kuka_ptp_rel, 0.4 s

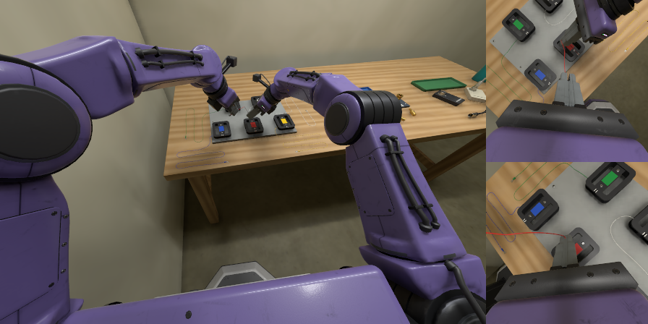R joints 117 1 5 49 51 -64 122, 722 -119 90, 28 53 -80, 87 -50 -2, 0. L joints 143 -12 22 72 21 -47 157, 632 -39 186, 38 -35 -85, -78 -62 -9, 3. Torso joints 629. Camera 125 -11 537, 61 -8 -79, -12 -99 0

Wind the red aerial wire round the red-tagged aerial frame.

R: PTP_REL {A1 -6.81, A2 -0.14, A3 0.02, A4 -9.15, A5 -0.16, A6 -2.66, A7 2.13}
L: PTP_REL {A1 -3.42, A2 0.28, A3 -0.41, A4 -0.97, A5 0.87, A6 4.40, A7 -0.27}
L: GRIP(0.2)
